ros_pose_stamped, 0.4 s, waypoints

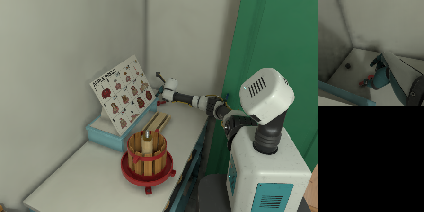R 400 -849 923, 56 -21 -80, -36 -93 -1, 29, tips 15 17 124, 15 77 125, 6 44 74, -10 40 66, -21 39 59. Base. Camera 318 534 1727, 4 -84 -55, -100 -7 3
pose: {position: {x: 0.4005, y: -0.8489, z: 0.9230}, orientation: {x: 0.932, y: -0.176, z: 0.312, w: 0.054}}
gripper: {position: 0.0288}
thumb: {thumb_x: 0.0150, thumb_y: 0.0165, thumb_z: 0.1244}
index: {index_x: 0.0152, index_y: 0.0769, index_z: 0.1253}
middle: {middle_x: 0.0059, middle_y: 0.0437, middle_z: 0.0742}
ring: {ring_x: -0.0097, ring_y: 0.0400, ring_z: 0.0661}
little: {little_x: -0.0213, little_y: 0.0391, little_z: 0.0592}
base: {forward: 0.0000, left: 0.0000, turn_left: 0.000}

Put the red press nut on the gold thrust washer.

pose: {position: {x: 0.3941, y: -0.8469, z: 0.8575}, orientation: {x: 0.930, y: -0.181, z: 0.314, w: 0.062}}
gripper: {position: 0.0284}
thumb: {thumb_x: 0.0149, thumb_y: 0.0170, thumb_z: 0.1244}
middle: {middle_x: 0.0061, middle_y: 0.0436, middle_z: 0.0739}
ring: {ring_x: -0.0097, ring_y: 0.0400, ring_z: 0.0658}
little: {little_x: -0.0206, little_y: 0.0383, little_z: 0.0592}
base: {forward: -0.0001, left: 0.0002, turn_left: 0.000}
